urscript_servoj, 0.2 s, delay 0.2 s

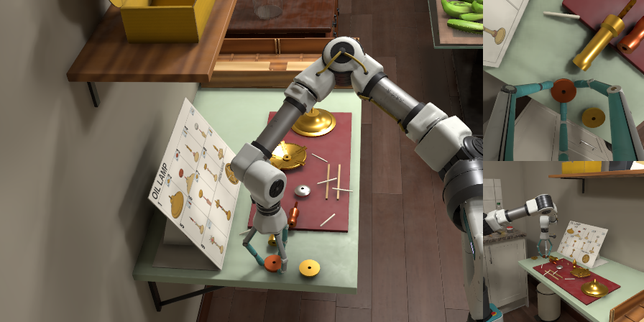R joints -54 136 43 104 -74 62 47, 510 -200 831, 0 0 -100, -100 -1 0, 50, tips 0 -31 199, 28 16 199, -27 16 199. Torso joints 268. Base. Camera 384 891 2134, 12 -75 -65, -99 -8 -10
servoj([-0.9347, 2.3729, 0.7555, 1.8199, -1.2841, 1.0863, 0.8200])
rq_move(182)
set_thumb([0.000, -0.031, 0.199])
set_index([0.028, 0.016, 0.199])
set_middle([-0.027, 0.016, 0.199])
set_torso([0.268])
set_base([0.000, 0.000, 0.0000])

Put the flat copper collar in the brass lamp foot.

servoj([-0.9135, 2.3664, 0.7584, 1.8250, -1.2723, 1.1036, 0.8144])
rq_move(205)
set_thumb([0.000, -0.017, 0.195])
set_index([0.007, 0.004, 0.193])
set_middle([-0.007, 0.004, 0.194])
set_base([0.000, 0.000, 0.0001])
